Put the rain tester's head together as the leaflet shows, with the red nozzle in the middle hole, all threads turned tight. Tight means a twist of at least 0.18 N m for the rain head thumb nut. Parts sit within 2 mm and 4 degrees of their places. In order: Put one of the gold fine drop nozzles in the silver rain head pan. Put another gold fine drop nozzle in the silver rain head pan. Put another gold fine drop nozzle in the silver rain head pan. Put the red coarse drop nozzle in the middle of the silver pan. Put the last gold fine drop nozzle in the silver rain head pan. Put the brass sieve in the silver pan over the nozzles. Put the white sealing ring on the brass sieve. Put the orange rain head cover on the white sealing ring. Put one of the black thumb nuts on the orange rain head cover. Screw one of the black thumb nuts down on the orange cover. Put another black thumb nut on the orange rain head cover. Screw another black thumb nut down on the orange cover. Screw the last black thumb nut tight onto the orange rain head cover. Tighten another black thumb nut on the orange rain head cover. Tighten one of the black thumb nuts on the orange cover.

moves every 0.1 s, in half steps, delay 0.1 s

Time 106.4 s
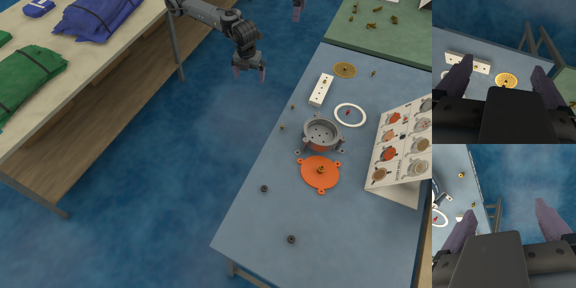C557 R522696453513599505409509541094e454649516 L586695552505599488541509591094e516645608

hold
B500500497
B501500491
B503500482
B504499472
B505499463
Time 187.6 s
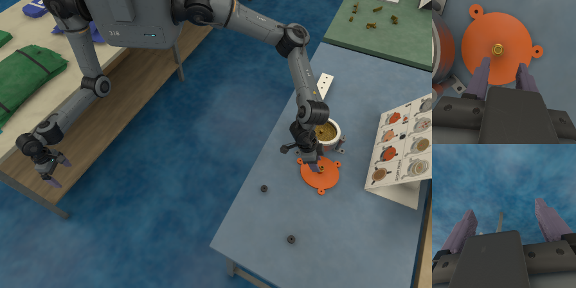C557 R322756379509599490506509599094e357709465 L587743380544589490477500403043e558658459

hold
L499500499500500500500
hold
hold
hold
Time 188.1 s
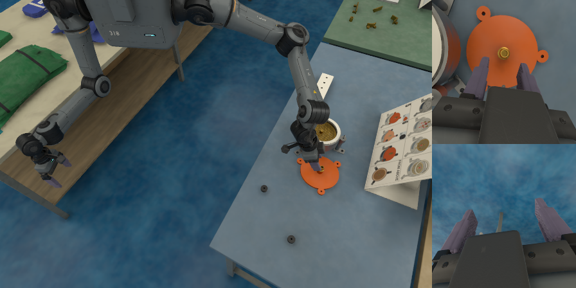C557 R322756379509599490506509599094e357709465 L587743380544589490477500403046e558658459

L510518499
L518536496
L521544496
L523546494500500500460
L521540496500500500460
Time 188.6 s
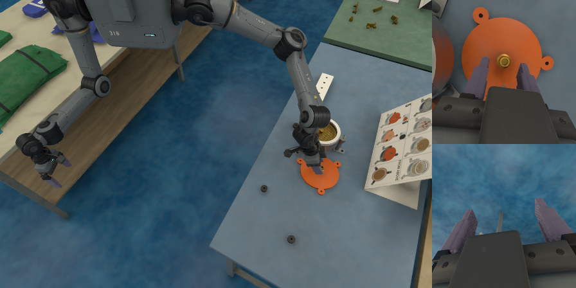C557 R322756379509599490506509599094e357709465 L592752379544589490477500403046e556663457

L514530497499500499460
L507516499499500499460
L503504500500500500471
hold
hold
hold
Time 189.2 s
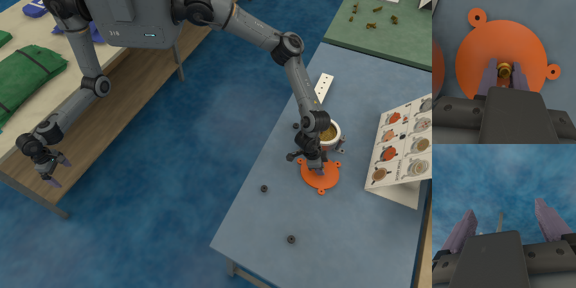C557 R322756379509599490506509599094e357709465 L594756379544589490477500403023e555665456

hold
L499486482
L497464466e500492475
L499426467
L500396486
L503386500
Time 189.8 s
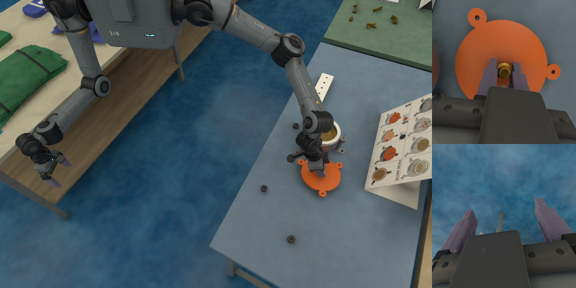C557 R322756379509599490506510599094e357709465 L593746374544589490477500403023e557660453

L503392506500504500500
L501408516501512501500e516468530
L504424530503520503500e509490548
L506446545503526503500e506500565
L509468554501532504500e503502579
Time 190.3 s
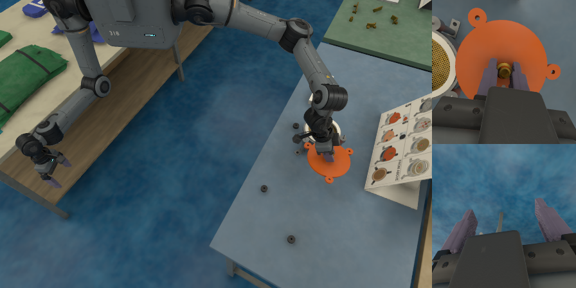C557 R322756379509599490506509599094e357709465 L594720380540590485464500407023e560653464

L510486558500536503500e496510586
L510498558501536501500
L509504559500536500500
L507506558499536501500
L509508559499534499500
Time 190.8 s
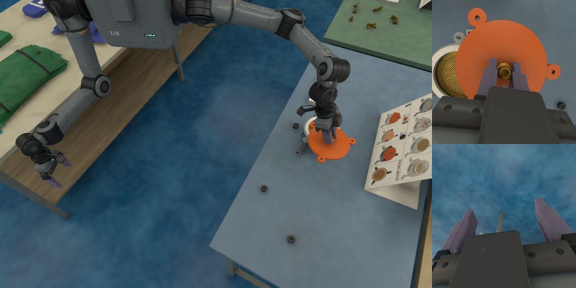C557 R322756379509599490506509599094e357709465 L596720395531591473436500423023e556659487

L510508558497534497500
L509510559497536497500
L509512559497536497500
L507516552497532497500e466522545
L506524542497526497500e463536528
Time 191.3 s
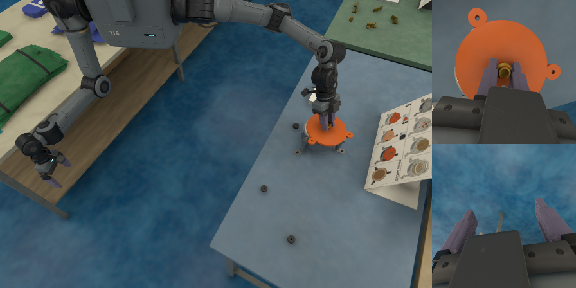C557 R322756379509599490506509599094e357709465 L598723412522590462414500449023e547664504

L503522525497516497500e475530514
hold
hold
hold
L500498500
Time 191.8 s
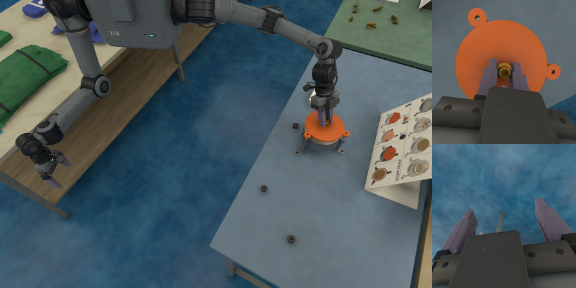C557 R322756379509599490506509599094e357709465 L599727416519589459409500458023e544668505

L500504503
L501510501
L501512499
L500512500
L501512501
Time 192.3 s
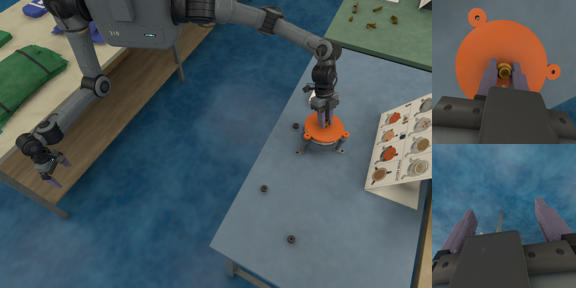C557 R322756379509599490506509599094e357709465 L598730416519589459409500458023e543669505

L501510501
L500510500
L500510500
hold
hold
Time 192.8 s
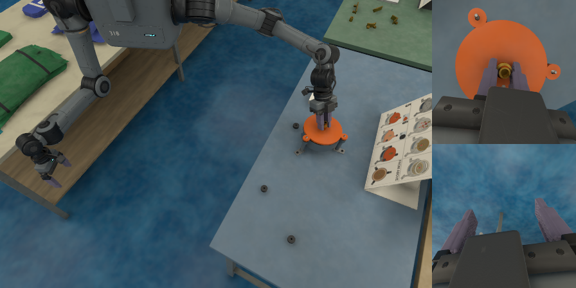C557 R322756379509599490506509599094e357709465 L598733417519589459409500458023e542670505

L501502499499500499513
hold
hold
hold
hold
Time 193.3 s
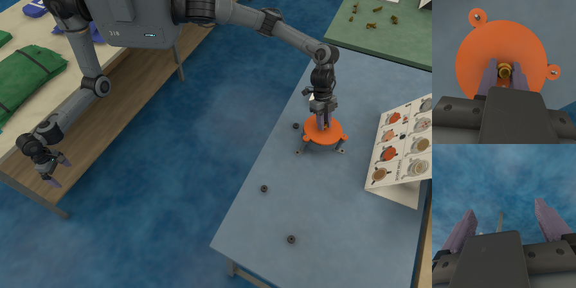C557 R322756379509599490506509599094e357709465 L599733417519589458409500458032e542670505

hold
hold
hold
L500472500
L499444499
L496422487
